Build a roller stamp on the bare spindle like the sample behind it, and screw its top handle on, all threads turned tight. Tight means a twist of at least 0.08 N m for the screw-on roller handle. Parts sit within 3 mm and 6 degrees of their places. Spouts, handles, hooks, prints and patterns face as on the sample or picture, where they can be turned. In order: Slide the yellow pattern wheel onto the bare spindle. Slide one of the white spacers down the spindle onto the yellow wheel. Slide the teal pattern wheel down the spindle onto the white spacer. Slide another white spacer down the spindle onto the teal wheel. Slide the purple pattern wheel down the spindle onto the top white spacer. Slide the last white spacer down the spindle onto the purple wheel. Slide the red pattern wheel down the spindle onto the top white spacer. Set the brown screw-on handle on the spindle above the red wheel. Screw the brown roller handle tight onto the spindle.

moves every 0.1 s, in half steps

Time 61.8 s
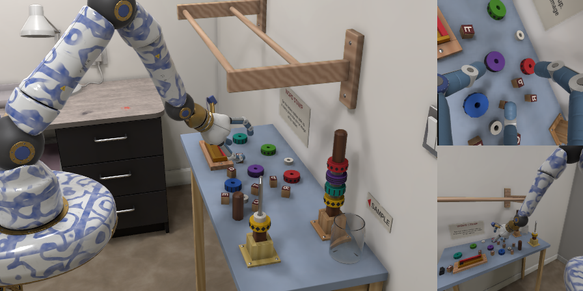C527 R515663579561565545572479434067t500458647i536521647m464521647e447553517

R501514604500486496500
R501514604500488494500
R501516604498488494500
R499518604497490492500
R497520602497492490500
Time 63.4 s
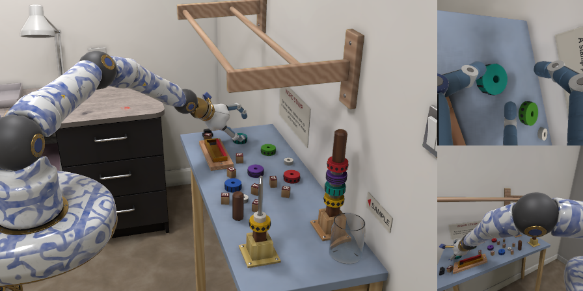C527 R516681641564559549576459449067t500458647i536521647m464521647e425603563

hold
hold
R504510504
R505520508
R509522511
R511522511
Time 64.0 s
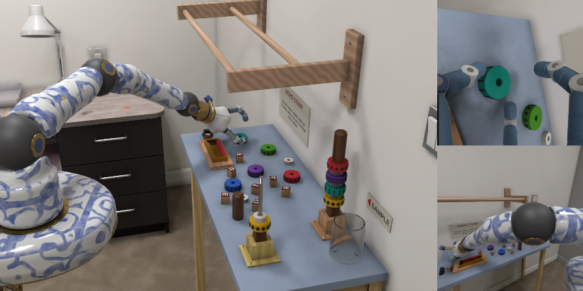C527 R518685642564559549576459449067t500458647i536521647m464521647e425609563

R511520509
R507516509
R504508504
hold
hold
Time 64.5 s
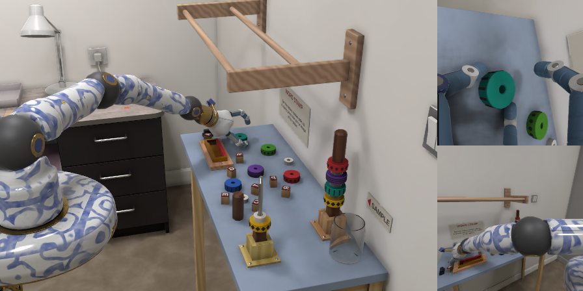C527 R519688644564559549576459449067t500459647i536521647m464521647e425616563

Rt500505500i495497500m505497500
Rt500511500i490494500m510494500
Rt500508500i493496500m507495500
Rt500504499i495497498m505496498
Rt500506498i493496498m508494497
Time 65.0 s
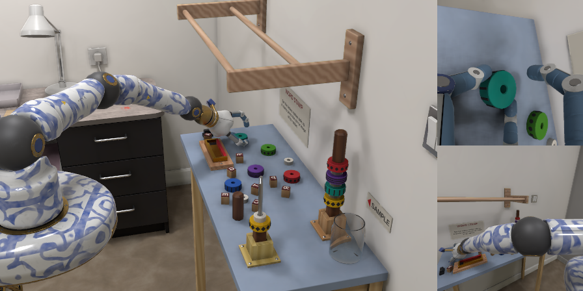C527 R519688644564559549576459449051t500466647i527516646m470518647e425616563

Ri494497498
R500490498t500508498i494497499m508493498
R500472494
R504456476502502504500m507492498
R503448454505502508500m507491497
